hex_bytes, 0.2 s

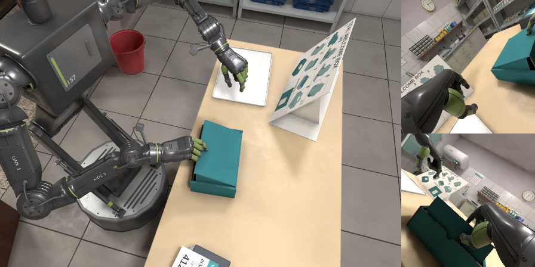R -4 848 487, 63 77 11, 75 -64 16, 16, tips 16 27 124, 15 72 125, 7 44 69, -10 40 62, -22 39 56. L 132 816 750, 21 95 -23, -66 31 68, 27, tips 15 -18 124, 15 -75 125, 6 -43 74, -10 -40 66, -21 -39 59. Base. Camera 1759, 0 83 55, 100 0 0

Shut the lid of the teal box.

7E07D67F98E480B814C4C8057C98027FD835804800800800800800800800800800800800800800800800B7E800800800800800800800800800800800800800800800800800800
